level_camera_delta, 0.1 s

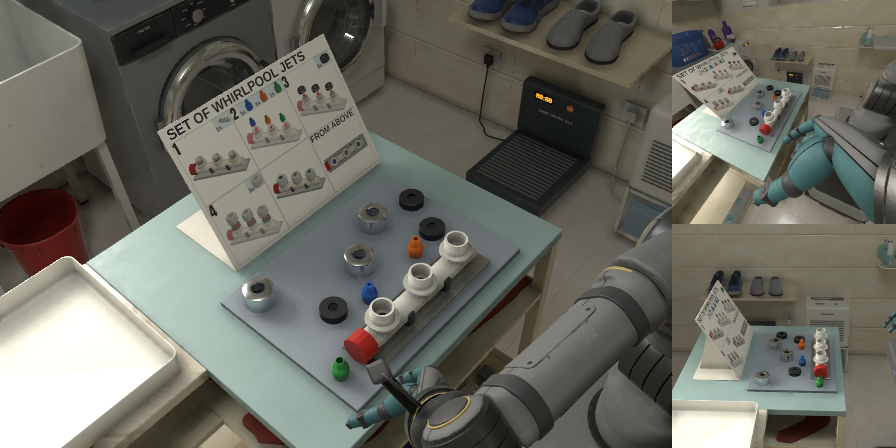R 6 676 412, -68 69 27, 60 30 75, 48, tips 13 -3 104, 13 80 105, 5 36 63. Base. Camera 1849, -4 70 71, 100 6 0

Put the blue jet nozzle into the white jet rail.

R502527558513477494484t500512500i500487500m500500500 B500500500
